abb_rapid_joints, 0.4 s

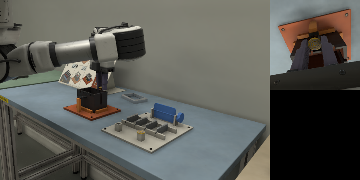R joints 57 100 -84 117 -79 91 66, 672 20 98, 0 0 -100, -9 -100 0, 24. Torso joints 563. Base. Camera -67 -678 346, 79 56 -25, 58 -81 4
MoveAbsJ [56.6,100.1,-84.2,116.5,-78.7,90.6,65.8], vmax, fine, tool0;
g_MoveTo 23.5;
Set_torso [563.1];
Set_base [0.0,0.0,0.0];

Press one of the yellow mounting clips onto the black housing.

MoveAbsJ [56.7,99.9,-84.6,116.8,-79.2,90.2,65.9], vmax, fine, tool0;
g_MoveTo 0.0;
Set_base [0.0,-0.1,0.0];
